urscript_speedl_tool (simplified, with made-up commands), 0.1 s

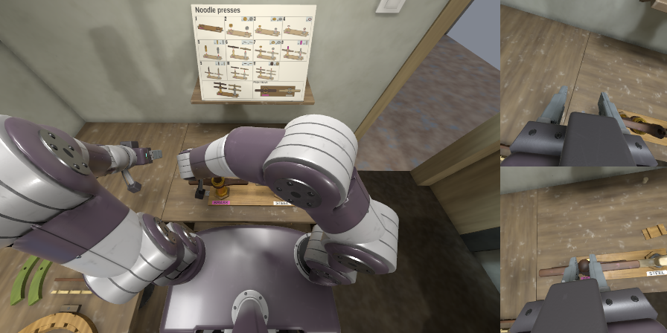R -133 506 346, -2 81 58, 100 -1 6, 23. L -356 483 363, -6 76 65, 100 0 9, 60. Base. Head 0 57. Camera 759, 0 84 55, 100 0 0

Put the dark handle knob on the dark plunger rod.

right: speedl(in_tool([-0.037, 0.010, 0.015, 0.00, 0.00, 0.00]), a=5)
right: rq_move(220)
left: speedl(in_tool([0.000, 0.000, 0.000, 0.00, 0.00, 0.00]), a=5)
left: rq_move(92)
set_base([0.000, 0.000, 0.00])
set_head([0.00, 0.00])
